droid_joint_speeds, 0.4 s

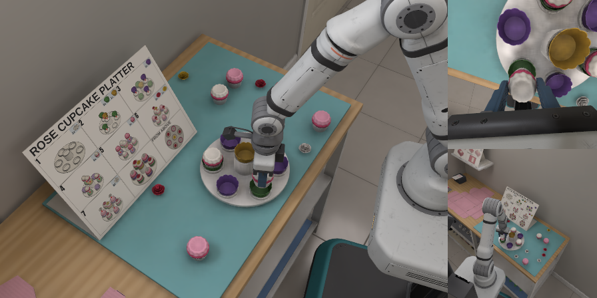R joints -12 24 128 -1 28 0, 458 80 107, 0 -1 -100, 21 -98 1, 46. Torso joints 580. Camera 325 736 1096, 20 -56 -80, -95 -32 -1

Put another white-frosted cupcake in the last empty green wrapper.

[-0.01, 0.17, 0.00, 0.00, -0.17, 0.01, 0.59, 0.000]
